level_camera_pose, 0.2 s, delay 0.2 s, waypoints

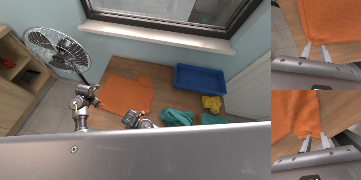R -24 757 133, 0 100 0, 79 0 -61, 32. L -287 756 291, 0 100 0, 79 0 -61, 32. Base. Camera 800, 0 88 48, 100 0 0
R494689283500600500579500439032 L428689323500600500579500439032 B500500500

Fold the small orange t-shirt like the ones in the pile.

R494689283500600500558500418032 L428689323500600500558500418032 B499500500
